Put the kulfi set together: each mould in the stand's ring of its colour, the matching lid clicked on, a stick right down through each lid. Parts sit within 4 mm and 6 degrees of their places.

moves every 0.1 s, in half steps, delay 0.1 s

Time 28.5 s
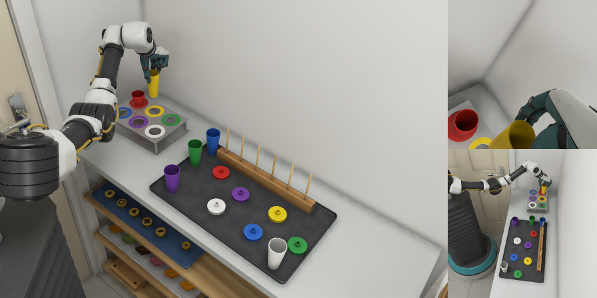C542 R447691547500600500528500596038t515520624i524573625m506573625r490542556l478542551e424664448

R497518492
R497544492
R497568492
R497578495
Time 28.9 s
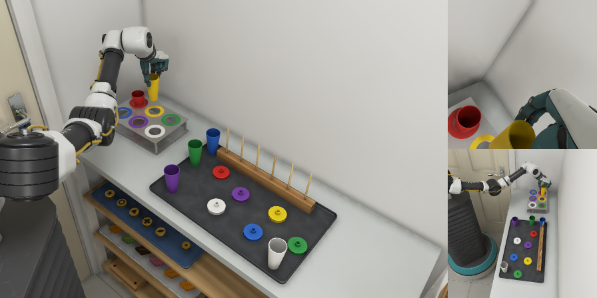C542 R447697546500600500528500596038t515520624i524573625m506573625r490542556l478542551e424668446

R498582497
R497574499
R498556497
R498536497t500508499i499495499m500497499r500501500
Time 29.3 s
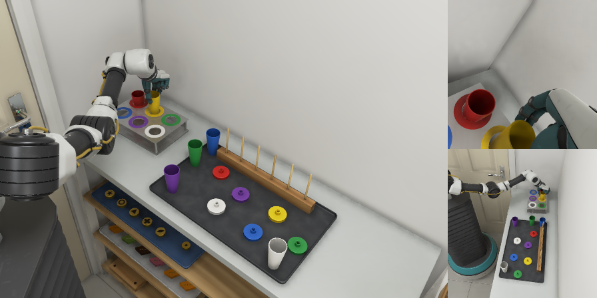C542 R447715546500600500528500596038t515520624i524573625m506573625r490542556l478542551e423671444

R498514497t500503500i500498500m500499500
R498502497t500499500i500501500m500501500r500499500
Rt500497500i500503500m500503500r500499500
Rt500495500i500505500m500505500
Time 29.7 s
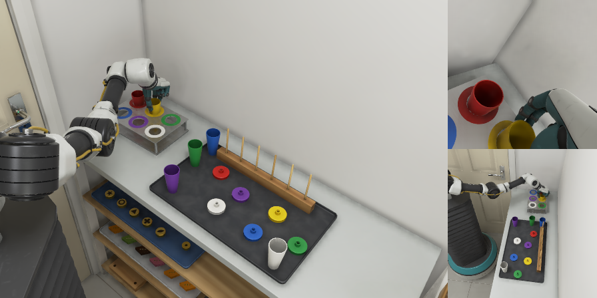C542 R447719546500600500528500596040t515519624i524573625m506573625r490543556l478542551e423671444

R497496499t500492500i500509500m500508500r500499504l500498503
Rt500495500i500506500
Rr500499507l501498506
R498492497l501500504
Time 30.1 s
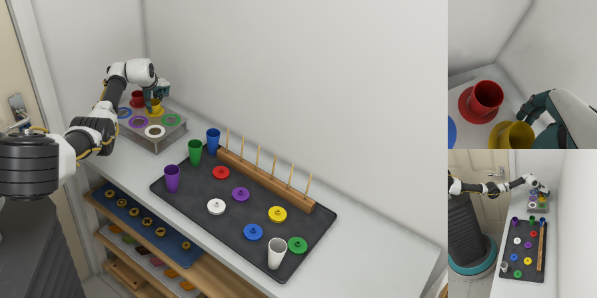C542 R447719546500600500528500596055t515512624i524582625m506581625r490541559l478540553e423671444

R498474497r500500504l501500502
R500456493r500500502l500500502
R514444474500502500500r500500502
R531444452500504500500r500500502
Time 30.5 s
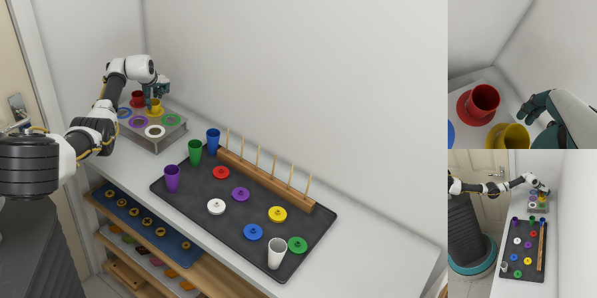C542 R447713545500600500528500596055t515512624i524582625m506582625r490540564l479540557e424673443

R545458433500504500500l500500501
R555472422500504500500l500500501
R557484419498506501500
R557490419498506501500
